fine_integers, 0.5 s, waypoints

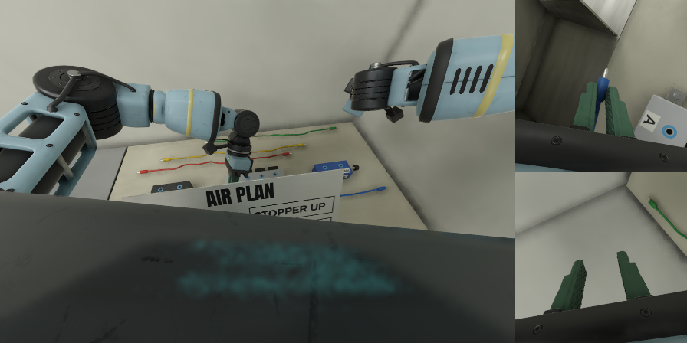R 603 -248 287, 82 -31 -49, -39 32 -86, 39. L 331 111 106, -60 15 -78, 76 41 -51, 13. Base. Head 6 55. Camera 94 7 574, 56 6 -82, 10 -100 0
60251,-24793,28652,-11332,19659,-10275,3906,33082,11069,10610,-14075,-20617,3081,1268,0,0,0,972,9676

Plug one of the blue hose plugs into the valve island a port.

53033,-30819,22776,-13551,24780,-10281,3906,37100,10283,13999,-18578,-19203,9179,0,-6,3,0,967,9673
